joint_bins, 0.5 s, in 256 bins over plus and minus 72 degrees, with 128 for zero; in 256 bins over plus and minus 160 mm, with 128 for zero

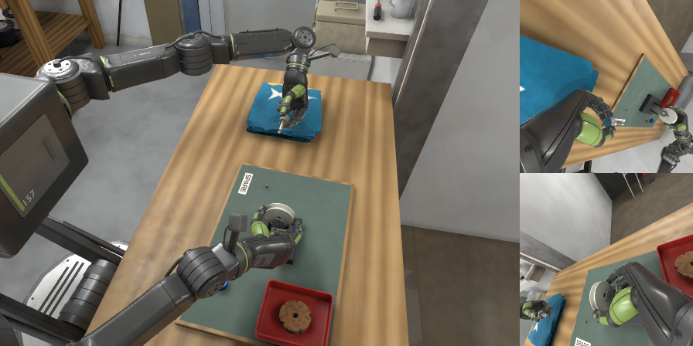R joints 72 29 -69 86 -101 36 -92, 592 56 105, -9 95 -30, 95 0 -30, 35, tips 15 13 124, 15 81 125, 6 45 62, -10 43 56, -22 42 51. L joints 88 45 -84 22 134 -108 51, 540 373 104, -25 -96 -7, -34 2 94, 15, tips 15 -33 124, 23 -63 125, 6 -62 125, -10 -43 56, -22 -42 51. Torso joints 238. Base. Camera 664 -398 742, -16 65 -74, 97 25 1

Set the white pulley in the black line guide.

126 128 128 128 128 127 127 54 128 128 128 128 128 128 128 128 128 128 128 128 128 128 128 128 128 128 128 128 128 128 0 128 128 128 128 128 128 128 128 128 128 128 128 128 128 128 128 128 128 128
